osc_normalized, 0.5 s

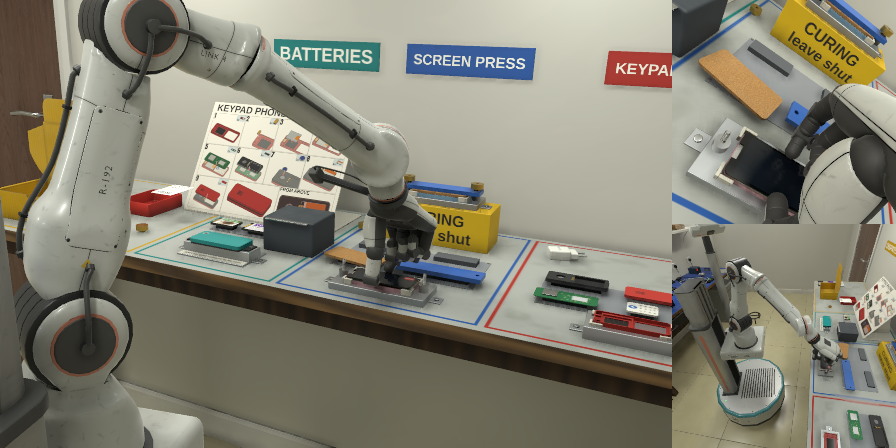R 560 -291 23, 0 6 -100, 98 -21 -1, 27, tips 23 33 156, 24 100 158, 9 62 96, -14 59 85, -30 57 77. Base. Camera -551 -468 463, 93 22 -29, 24 -97 2

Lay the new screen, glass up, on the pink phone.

[-0.001, -0.002, -0.001, 0.000, 0.000, 0.000, 0.60, 0.000, -0.028, 0.012, -0.004, 0.031, 0.013, 0.000, 0.000, 0.000, 0.000, 0.000, 0.000, 0.000, 0.000, 0.000, 0.000, 0.000, 0.000]
